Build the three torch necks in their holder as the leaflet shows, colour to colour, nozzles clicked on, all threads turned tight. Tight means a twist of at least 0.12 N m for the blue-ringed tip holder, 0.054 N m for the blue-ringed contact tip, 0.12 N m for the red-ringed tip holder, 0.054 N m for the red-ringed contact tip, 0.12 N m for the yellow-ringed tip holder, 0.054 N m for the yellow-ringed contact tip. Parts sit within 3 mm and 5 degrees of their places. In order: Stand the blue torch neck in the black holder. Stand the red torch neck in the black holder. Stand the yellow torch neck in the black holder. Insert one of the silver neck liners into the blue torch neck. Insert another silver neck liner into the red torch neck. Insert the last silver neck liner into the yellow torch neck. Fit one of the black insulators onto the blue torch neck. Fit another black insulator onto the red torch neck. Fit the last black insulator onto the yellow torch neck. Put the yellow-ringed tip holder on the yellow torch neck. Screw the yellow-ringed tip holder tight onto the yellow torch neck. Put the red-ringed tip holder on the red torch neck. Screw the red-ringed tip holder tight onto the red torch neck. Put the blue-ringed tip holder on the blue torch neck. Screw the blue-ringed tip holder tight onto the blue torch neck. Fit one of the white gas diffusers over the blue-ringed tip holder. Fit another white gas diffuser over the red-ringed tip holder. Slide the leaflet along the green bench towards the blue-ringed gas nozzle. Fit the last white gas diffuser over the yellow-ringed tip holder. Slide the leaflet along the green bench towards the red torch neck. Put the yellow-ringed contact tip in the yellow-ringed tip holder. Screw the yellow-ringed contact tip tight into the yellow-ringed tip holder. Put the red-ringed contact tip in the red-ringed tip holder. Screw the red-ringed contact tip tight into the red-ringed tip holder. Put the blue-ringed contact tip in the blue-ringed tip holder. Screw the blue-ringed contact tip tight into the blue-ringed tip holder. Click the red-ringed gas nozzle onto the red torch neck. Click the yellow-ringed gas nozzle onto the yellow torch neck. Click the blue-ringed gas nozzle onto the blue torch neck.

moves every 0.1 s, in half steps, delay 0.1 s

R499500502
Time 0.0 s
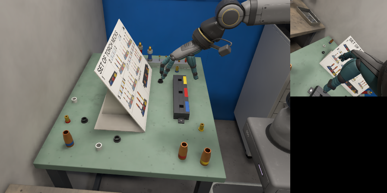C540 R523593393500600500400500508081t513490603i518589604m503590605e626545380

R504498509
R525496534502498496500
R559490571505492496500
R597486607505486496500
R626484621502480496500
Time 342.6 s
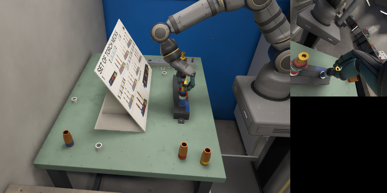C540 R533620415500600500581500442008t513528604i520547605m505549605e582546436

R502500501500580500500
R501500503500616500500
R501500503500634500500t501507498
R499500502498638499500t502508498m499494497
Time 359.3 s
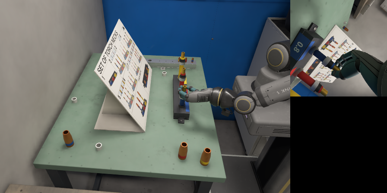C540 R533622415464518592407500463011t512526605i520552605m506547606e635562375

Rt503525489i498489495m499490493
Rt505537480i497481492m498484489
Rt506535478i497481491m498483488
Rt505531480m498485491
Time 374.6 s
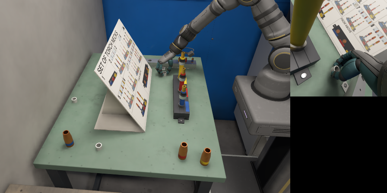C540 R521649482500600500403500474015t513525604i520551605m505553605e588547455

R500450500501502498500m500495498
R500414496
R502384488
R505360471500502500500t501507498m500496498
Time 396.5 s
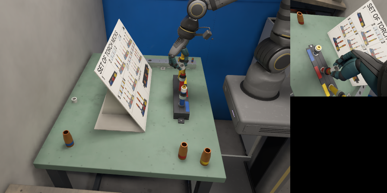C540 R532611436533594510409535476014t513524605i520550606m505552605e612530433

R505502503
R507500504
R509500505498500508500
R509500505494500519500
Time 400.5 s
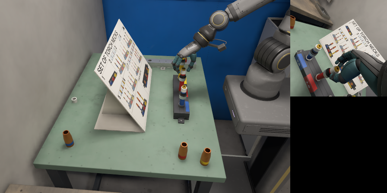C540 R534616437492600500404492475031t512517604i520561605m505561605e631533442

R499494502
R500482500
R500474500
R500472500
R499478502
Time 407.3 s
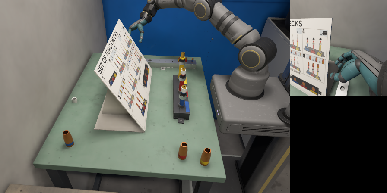C540 R486617502506570429402518509027t513519604i520559605m505559605e558567475

hold
hold
hold
R501498498
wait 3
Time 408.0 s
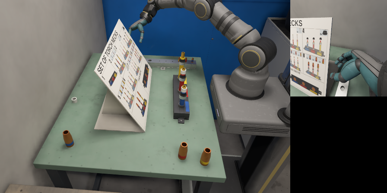C540 R486617502506570429402518509027t513519604i520559605m505559605e558567475

R498500483
R499500465
R497500451
R497500451
R497500460
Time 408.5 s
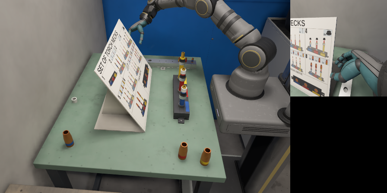C540 R486617496506570429402518509027t513519604i520559605m505559605e559561471

R498500470
hold
hold
hold
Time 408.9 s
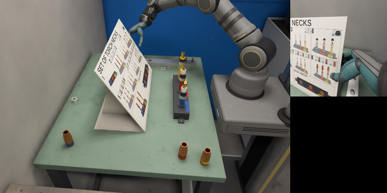C540 R486617492506570429402518509027t513519604i520559605m505559605e559558469

hold
Rt500505500i500496500m500495500
hold
Ri500496500m500494499
Rt500504500i500496500m500494499
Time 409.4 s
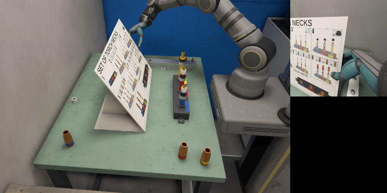C540 R486617492506570429402518509018t513524604i520555605m505554605e559559469

Ri500496500m500495500
Rt500503500i500496500m500496500
Rt500504500i500496500m500496500
Ri500496500m500495500
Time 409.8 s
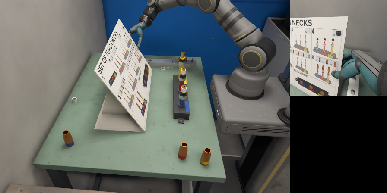C540 R486617492506570429402518509010t513527604i520551605m505549605e559559469

Rt500504500i500496500
Rt500504500i500495500m500495500
Rt500504500i500501500m500496500
Rt500504500i500502500
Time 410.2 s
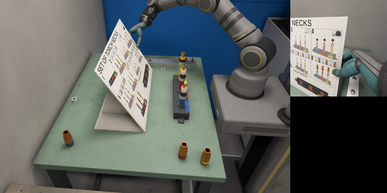C540 R486617492506570429402518509002t513531605i520548605m505544606e559559469

R499498490t500502499i500498499m500499499
R496500477t500506498i499494499m500497498
R496500457t501511496i499492498m500494497
R493500437t501512495m499494497
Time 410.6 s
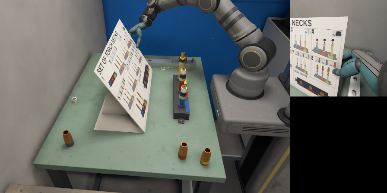C540 R485617488506570429402518509000t513533604i520546605m506543605e559557467

R494498424t501513495i499494498m499494497
R493498417
R491498416i499493498
R491498416
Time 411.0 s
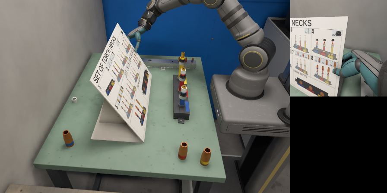C540 R484617476506570429402518509000t513533604i520546605m505543605e561550461

R491498416
R491498416497500501500
R493498417
R493500417
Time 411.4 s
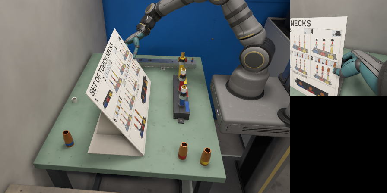C540 R483617460506570428402518509000t513533604i521546606m505543605e563546455

R492498414
R491498416
R491498416
R492500418
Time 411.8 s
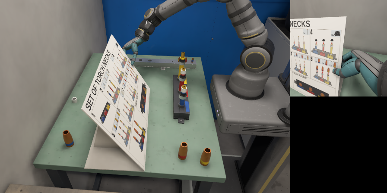C540 R481617448506569428402518509000t513533604i521546606m505543605e565542450

R493498421
R494500428
R493498442
R494500456
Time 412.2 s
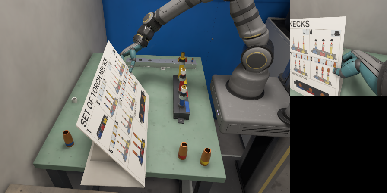C540 R480617435506569428402518509000t513533604i521546606m505543605e566540446

R497498471
hold
hold
hold
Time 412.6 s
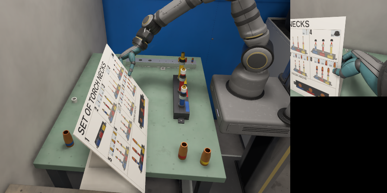C540 R480617432506569428402518509000t513533604i520546605m505543605e566540445

Rt501512496i498493497
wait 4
R499500502
hold
hold
hold
Rt501506498i499496499m500497499
Rt500501500i500499500m500499500
Rt500499500i500501500m500501500
Rt500498500i500502500m500502500
Ri500502499m500502499
Rt500497500i500503500m500503500
Rt500491500i500508500m500510500
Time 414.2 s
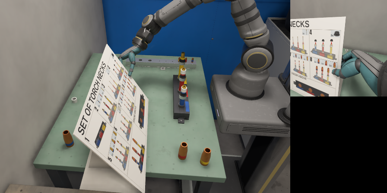C540 R480617432506569428402517509004t513530604i520548605m505545605e566540445

Rt500488500i500511500m500514500
Rt500491500
hold
hold
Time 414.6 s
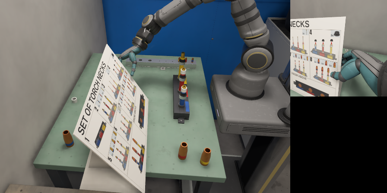C540 R480617432506569428402517509026t513520605i520558605m505558605e566540445

hold
R501500510
R503500524
R504500539
R504498548
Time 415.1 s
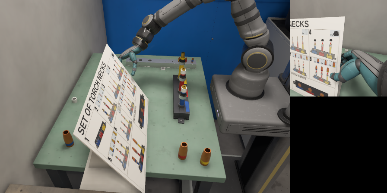C540 R480617434506569428402517509028t513519605i520559605m505559605e566540446

R503498545
R503500536
R503500524
R501500514
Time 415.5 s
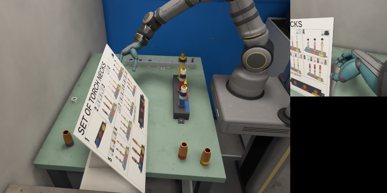C540 R481617441506569428402517509028t513519605i520559605m505559605e566541448

hold
hold
hold
hold
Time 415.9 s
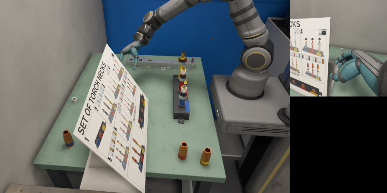C540 R481617442506569428402517509028t513519605i520559605m505559605e565541448

Rt499499500i499502500
Rt499493501i498509502m499493497
Rt499483501i496519501m499480481
Rt500475499i495524499m500479468
Rt501477498i495520497m501487467
Ri496512497m501496479
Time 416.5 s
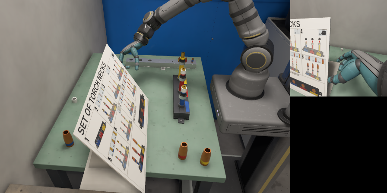C540 R481617442506569428402517509052t513496605i515584605m505538575e565541448

Rm500498491
Rm500499495
Rt500499500m500500496
R500486500t500509501i500495501
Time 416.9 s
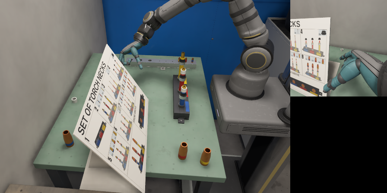C540 R481617442506569428402517509060t513490603i513589604m505536565e565541448

R500464500t500511501i500489501
R499428502t500513501i500489501
R499392502i500488500
R491362500t500506499i500487500
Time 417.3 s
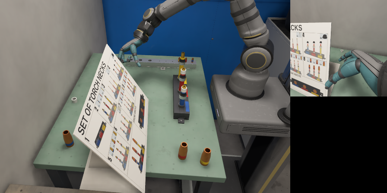C540 R481610442506569428402517509043t513502606i513578605m505537563e569539446

R478344495502502501500t500503498i500487500
R448348490501508503500t500508499i500489500
R414366487501514507500t500510500i500495500
R380412482500520512500t500510500i500497500
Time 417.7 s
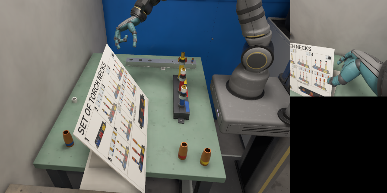C540 R474583441502570429402516513026t513511604i513563605m505537563e570537443

R355468478501526514500t500502500i500496500m500500499
R347524476501528514500i500499500
R350570478501528514500t499500500
R365602481502526513500t500506499i500496499
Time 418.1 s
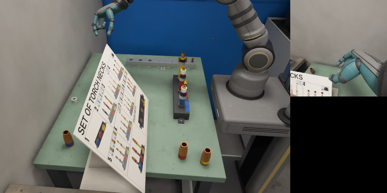C540 R449582438488571430404509526023t513513604i513561605m505537562e556547443

R380626482504524514500t500502500i499500500m500500501
R397642485503520511500t500502500i500498500
R412656486503518511500i500502500
R430660491502514508500t500501500i500501500
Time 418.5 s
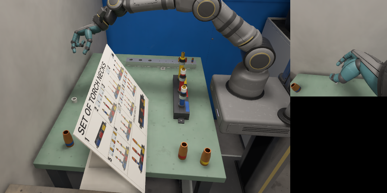C540 R431603435476571434407503537019t513517604i513560605m505537563e544562443

R445660493502510505500
R462648495503508504500
R474634497501506503500
R485616499
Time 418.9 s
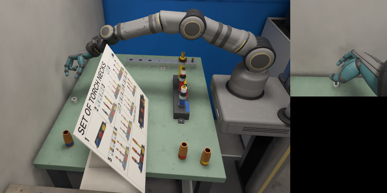C540 R423625434472571436409501541019t513517604i513561605m505537563e536578443

R493596501
R496574500
R497552501
R499534502
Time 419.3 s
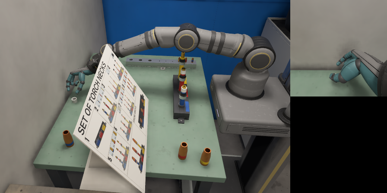C540 R422641434470571436410500543019t513517604i513561605m505537563e535588444

hold
hold
hold
hold
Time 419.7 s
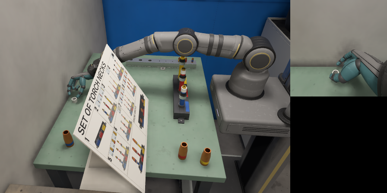C540 R422644434470571436410500543019t513517604i513561605m505537563e534589444

hold
R500514500
R500526500
R500534500
R500528500
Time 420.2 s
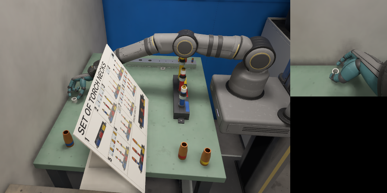C540 R421648434470571436410500543019t513517604i513561605m505537563e534592444

R500518500
hold
hold
hold
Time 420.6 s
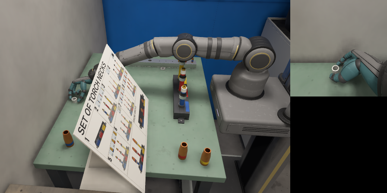C540 R421650434470571436410500543019t513517604i513561605m505537563e534595444

hold
Rt500505500i500496500
hold
Ri500496500
Rt500504500i500496500
Rt500504500i500496500
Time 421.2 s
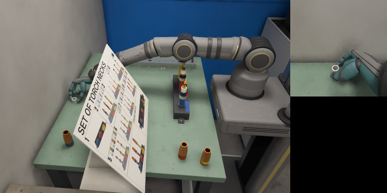C540 R421650434470571436410500543012t513522604i513556605m505537563e534595444

Ri500496500
Rt500499500i500499500
Rt500503499i501496499m500500499
Rt500508498i501492498m500500497
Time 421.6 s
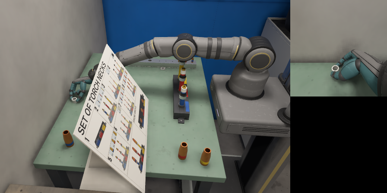C540 R421650434470571436410500543010t513523604i513554605m505537563e534595444

Ri501493498
R505490503500498500500t500508498i500493498m500500497
R513472505500496500500m500500497
R537458511500484500500
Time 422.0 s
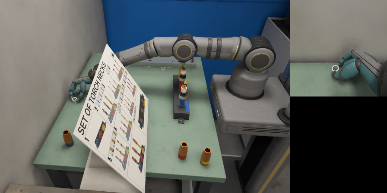C540 R422649434471571436409500542008t513524604i513553605m505537559e534592444

R571454516500466500500i501493498m500500497e525408550
R605458521500446500500
R628464524500430500500
R640472526498422499500m500500498
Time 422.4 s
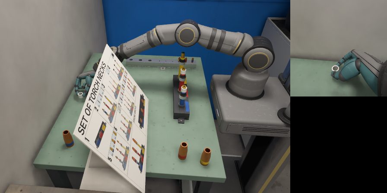C540 R434642436483571432403500524008t513525604i513553605m505537556e539578454

R645478527498418499500
R647484527498418499500
R645488527498416499500m500501498
R639492525499420497500
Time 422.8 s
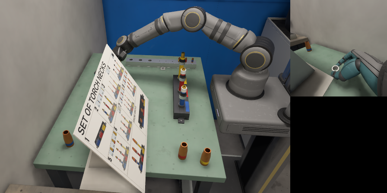C540 R458639440514571431402499480008t513525604i513553605m505537555e545573462

R628496524499426497500
R614500521499436497500
R601504519499446497500
R581510514499458497500
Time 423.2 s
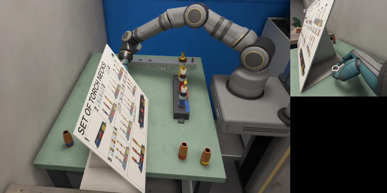C540 R481639444542571443420499440008t513525604i513553605m505538553e547572465

R562518511499470497500
R540520506501480498500
hold
R508506502
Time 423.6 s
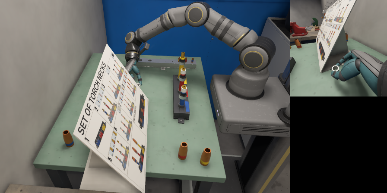C540 R490641446549571450429500430008t513525604i513553605m505538553e548572466

hold
hold
hold
B499500500
B491500500
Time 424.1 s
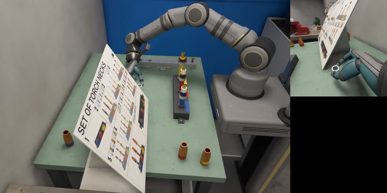C540 R490642446550571450429500429008t513525604i513553605m505538553e548572466

B475500500
B459500500
B450500499
B450500499
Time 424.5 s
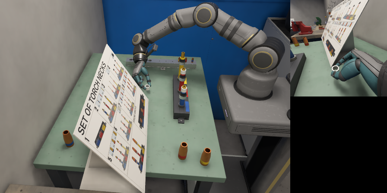C540 R504641445550571450429500430008t513525604i513553605m505538553e562572465

B457500499
B472500500
hold
hold
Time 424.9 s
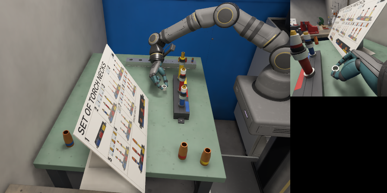C540 R517641444549571450429500430008t513525604i513553605m505538553e574572464

hold
hold
hold
hold
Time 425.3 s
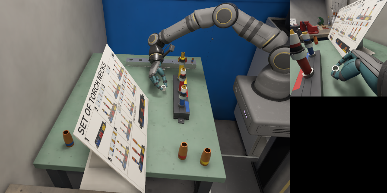C540 R516642444550571450429500430008t513525604i513553605m505538553e574572464

hold
R499510497
R499522497
R499528497
R500526500
